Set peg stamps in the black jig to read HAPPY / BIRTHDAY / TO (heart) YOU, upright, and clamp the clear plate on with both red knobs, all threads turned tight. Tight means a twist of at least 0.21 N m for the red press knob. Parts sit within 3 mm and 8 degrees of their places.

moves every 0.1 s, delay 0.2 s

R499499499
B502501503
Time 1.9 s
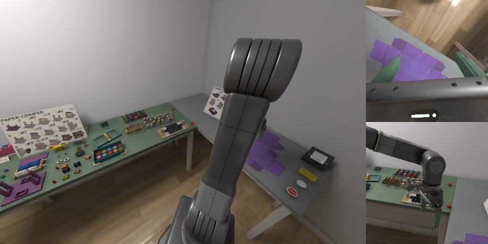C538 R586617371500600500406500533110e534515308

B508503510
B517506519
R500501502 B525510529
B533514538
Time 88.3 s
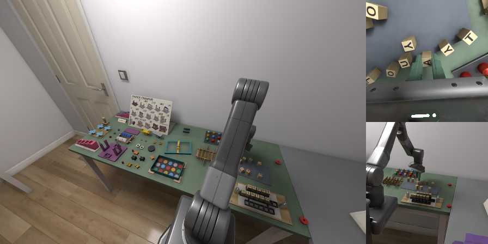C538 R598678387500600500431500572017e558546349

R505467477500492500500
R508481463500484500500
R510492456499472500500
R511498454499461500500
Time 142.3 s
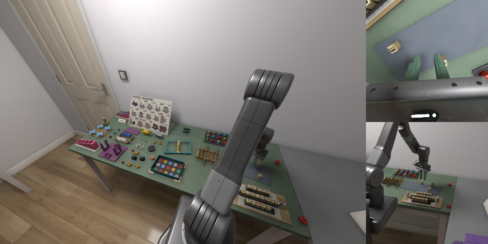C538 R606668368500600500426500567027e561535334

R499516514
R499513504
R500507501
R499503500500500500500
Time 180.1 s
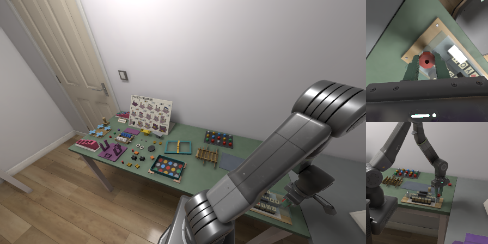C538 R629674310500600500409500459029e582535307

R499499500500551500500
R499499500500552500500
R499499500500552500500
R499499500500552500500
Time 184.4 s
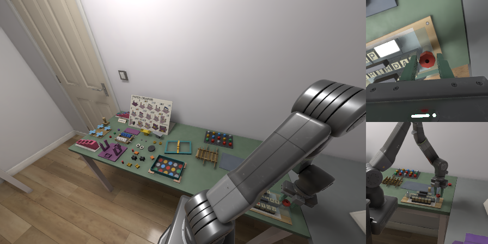C538 R629673310500600500587500451038e581535307

R499499499500449500500
R499499499500449500500
R499499500500448500500
R499499500500448500500
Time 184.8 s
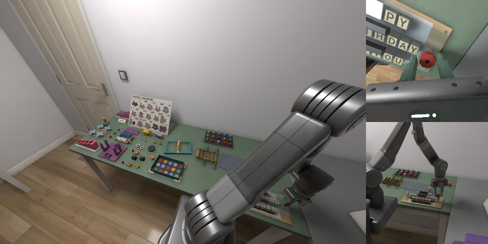C538 R628673310500600500596500527038e581534307

R499500500500448500500
R499500500500448500500
R499499500500449500500
R499499500500449500500
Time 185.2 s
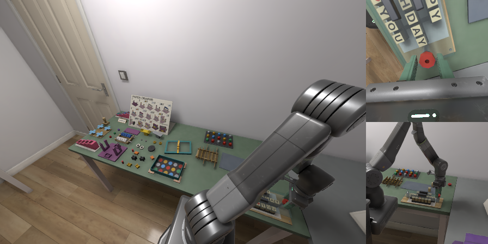C538 R628673310500600500548500587038e581534307

R499499500500448500500
R499499500500448500500
R499499499500449500500
R499499499500449500500
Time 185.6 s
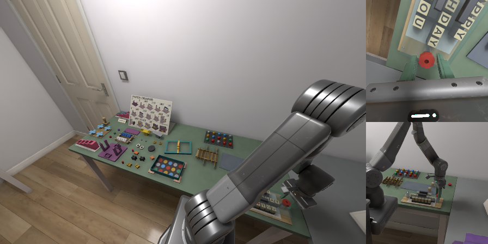C538 R628673310500600500472500596038e581534307

R499500500500448500500
R499500500500448500500
R499499500500448500500
R499499500500449500500
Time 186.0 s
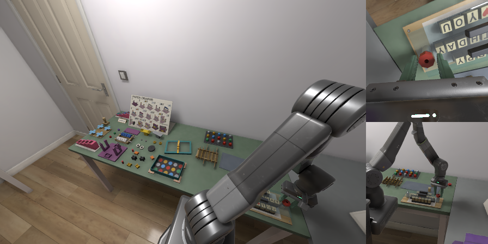C538 R628673310500600500413500549038e581535307

R499499500500449500500
R499499499500448500500
R499499499500448499500
R499500500500448499500
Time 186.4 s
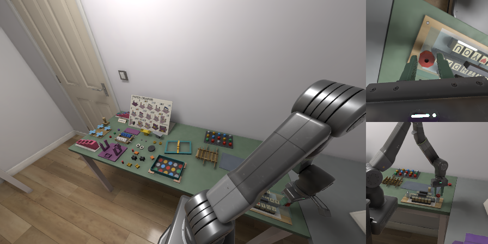C538 R628673310499600500404499473038e581535307

R499500500500448500500
R500499500500449500500
R500499500500461500500
R499499500500481500500
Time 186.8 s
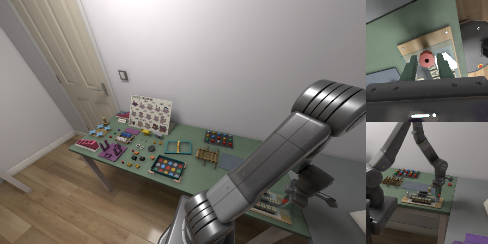C538 R628673310500600500452500412038e581535307

hold
hold
R499499500500500500462
hold
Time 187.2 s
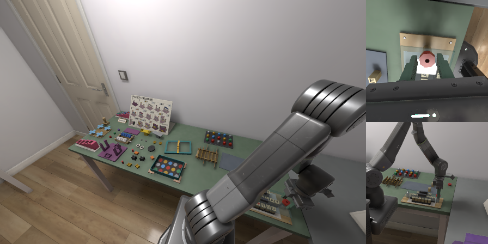C538 R628673310500600500486500401038e581535307

hold
hold
hold
hold
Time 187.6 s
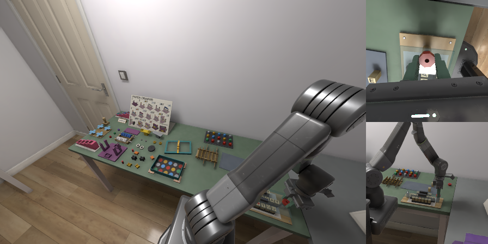C537 R628673310500600500486499401029e581535307

R499500500500512500500
R499500500500533500500
R499500500500547500500
R499500500500551500500
R499500500500552499500
